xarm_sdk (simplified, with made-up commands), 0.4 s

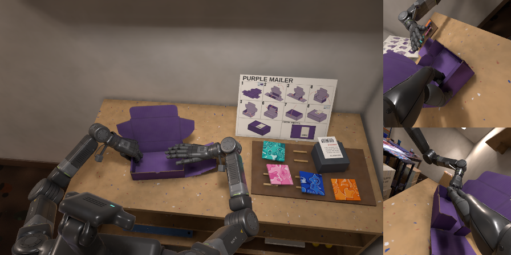R 525 -136 72, -10 45 -89, 7 89 45, 30, tips 56 104 74, 27 144 97, 4 153 102, -18 145 97, -40 123 85. L 553 116 48, 14 3 -99, 1 100 4, 3, tips 17 -41 123, 22 -61 124, 5 -58 123, -10 -43 55, -22 -42 51. Base. Camera -199 -300 1241, 62 11 -77, 12 -99 -5
right.set_servo_cartesian([525.3, -135.7, 71.8, 153.3, -7.1, 178.9])
right.set_gripper_position(262)
right.move_thumb(55.6, 103.9, 74.5)
right.move_index(26.9, 143.5, 96.8)
right.move_middle(4.4, 153.4, 102.3)
right.move_ring(-17.6, 144.6, 97.1)
right.move_little(-40.1, 122.7, 85.4)
left.set_servo_cartesian([553.0, 115.7, 47.7, 177.9, 7.8, 178.9])
left.set_gripper_position(25)
left.move_thumb(16.8, -41.3, 122.9)
left.move_index(22.3, -60.5, 124.4)
left.move_middle(5.3, -57.6, 122.9)
left.move_ring(-9.8, -43.0, 55.2)
left.move_little(-21.9, -41.8, 50.7)
base.move(0.0, 0.0, 0.0)

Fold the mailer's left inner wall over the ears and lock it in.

right.set_servo_cartesian([525.3, -135.7, 71.7, 153.3, -7.1, 178.9])
right.set_gripper_position(259)
right.move_thumb(54.8, 104.1, 74.4)
right.move_index(27.0, 143.5, 96.8)
right.move_middle(4.5, 153.4, 102.4)
right.move_little(-40.0, 121.9, 86.2)
left.set_servo_cartesian([553.2, 115.6, 36.3, 177.2, 7.8, 178.8])
left.set_gripper_position(0)
left.move_thumb(18.8, -76.4, 101.9)
left.move_index(20.0, -41.0, 116.0)
left.move_middle(5.0, -43.4, 114.6)
left.move_ring(-10.0, -43.6, 55.3)
left.move_little(-22.0, -41.9, 50.5)
